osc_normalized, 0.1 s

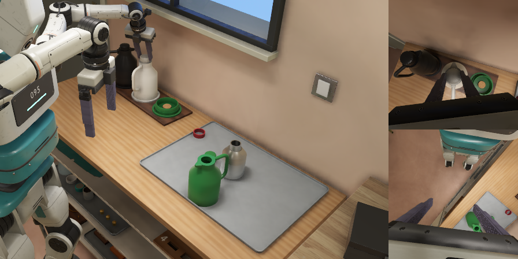R 370 -35 434, 0 0 -100, 0 100 0, 128. L 199 781 227, 3 34 -94, 100 -8 0, 44. Base. Camera 837 -930 1107, -18 80 -58, 97 25 5

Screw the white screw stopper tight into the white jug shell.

[0.000, 0.000, 0.000, 0.000, 0.000, 0.000, -1.00, -0.001, 0.001, -0.001, -0.001, 0.006, -0.276, 0.46, 0.000, 0.000, 0.000]
